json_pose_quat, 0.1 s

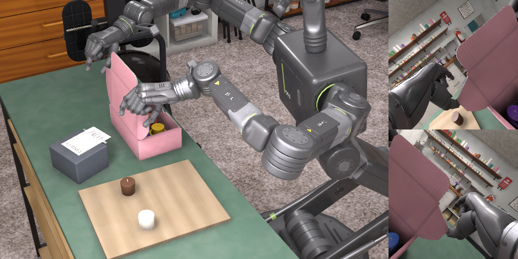R 671 -193 181, 46 29 -84, 69 47 55, 35, tips 10 12 124, 16 80 125, 6 44 74, -10 40 66, -21 39 60. L 608 87 180, 54 -7 -84, -83 12 -54, 36, tips 9 -11 124, 15 -80 126, 6 -43 74, -10 -40 66, -22 -39 60. Base. Camera 777 1285 988, -22 -79 -58, -96 27 0
{"right": {"position": [0.671, -0.193, 0.181], "rotation": [0.142, 0.453, 0.844, 0.249], "gripper": 0.035, "thumb": [0.010, 0.012, 0.124], "index": [0.016, 0.080, 0.125], "middle": [0.006, 0.044, 0.074], "ring": [-0.010, 0.040, 0.066], "little": [-0.021, 0.039, 0.060]}, "left": {"position": [0.608, 0.087, 0.180], "rotation": [0.187, -0.630, 0.723, -0.212], "gripper": 0.036, "thumb": [0.009, -0.011, 0.124], "index": [0.015, -0.080, 0.126], "middle": [0.006, -0.043, 0.074], "ring": [-0.010, -0.040, 0.066], "little": [-0.022, -0.039, 0.060]}, "base": [0.000, 0.000, 0.000]}

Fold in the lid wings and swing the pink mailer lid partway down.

{"right": {"position": [0.655, -0.187, 0.181], "rotation": [0.137, 0.452, 0.845, 0.251], "gripper": 0.033, "thumb": [0.017, 0.014, 0.124], "index": [0.016, 0.081, 0.125]}, "left": {"position": [0.595, 0.074, 0.180], "rotation": [0.184, -0.629, 0.724, -0.214], "gripper": 0.034, "thumb": [0.017, -0.014, 0.124], "index": [0.015, -0.081, 0.126], "middle": [0.006, -0.044, 0.073], "little": [-0.021, -0.038, 0.059]}}
